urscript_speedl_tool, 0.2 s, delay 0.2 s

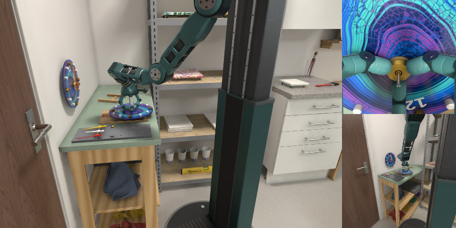R -223 435 1130, 0 100 0, -69 0 -73, 21, tips 0 -19 136, 16 9 136, -16 9 136. Base. Camera 1330, 0 38 93, 100 0 0

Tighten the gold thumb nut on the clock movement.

speedl(in_tool([0.001, -0.002, -0.005, 0.01, 0.00, 0.06]), a=5)
rq_move(245)
set_thumb([0.000, 0.000, 0.000])
set_index([0.000, 0.000, 0.000])
set_middle([0.000, 0.000, 0.000])
set_base([0.000, 0.000, 0.00])
